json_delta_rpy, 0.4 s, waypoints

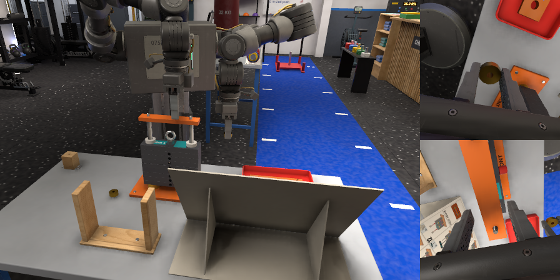R 532 -27 283, 0 0 -100, -93 36 0, 49. L 445 152 159, 0 0 -100, 97 -23 0, 29. Base. Camera 1349 -108 591, -88 19 -44, 21 98 1

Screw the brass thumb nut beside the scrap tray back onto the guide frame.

{"right": {"position": {"x": -7.4, "y": -78.4, "z": 46.6}, "rotation": {"roll": 0.2, "pitch": -0.1, "yaw": -14.0}}, "left": {"position": {"x": 42.7, "y": -61.7, "z": 83.0}, "rotation": {"roll": 0.0, "pitch": 0.0, "yaw": 40.8}, "grip": 0.22}, "base": {"forward": 0.1, "left": 0.0, "turn_left": 0.0}}
